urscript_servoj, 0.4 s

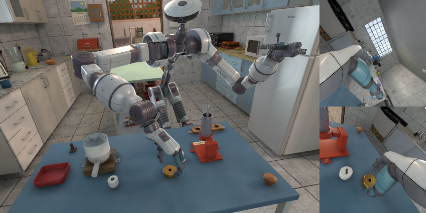R joints 122 76 -111 100 81 -35 11, 722 -479 850, 0 0 -100, 96 29 0, 69, tips 21 13 153, 33 103 155, 9 102 155. L joints 62 31 -10 115 83 -40 69, 738 104 1262, 1 -99 17, -100 -2 -8, 119, tips 21 14 152, 30 -130 154, 6 -130 154. Torso joints 418. Camera 1193 -757 1388, -80 42 -44, 49 87 -5
servoj([2.1238, 1.3346, -1.9439, 1.7429, 1.4101, -0.6137, 0.1898]) # right
rq_move(106) # right
set_thumb([0.021, 0.013, 0.153]) # right
set_index([0.033, 0.103, 0.155]) # right
set_middle([0.009, 0.102, 0.155]) # right
servoj([1.0791, 0.5490, -0.1696, 2.0038, 1.4535, -0.7029, 1.2009]) # left
rq_move(0) # left
set_thumb([0.021, 0.014, 0.152]) # left
set_index([0.030, -0.130, 0.154]) # left
set_middle([0.006, -0.130, 0.154]) # left
set_torso([0.418])

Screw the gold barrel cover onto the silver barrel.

servoj([2.0859, 1.3212, -1.9506, 1.7247, 1.3910, -0.5711, 0.1996]) # right
rq_move(123) # right
set_thumb([0.021, 0.017, 0.153]) # right
set_index([0.034, 0.101, 0.155]) # right
set_middle([0.009, 0.100, 0.155]) # right
servoj([1.0800, 0.5494, -0.1691, 2.0041, 1.4538, -0.7032, 1.2013]) # left
set_thumb([0.021, 0.013, 0.152]) # left
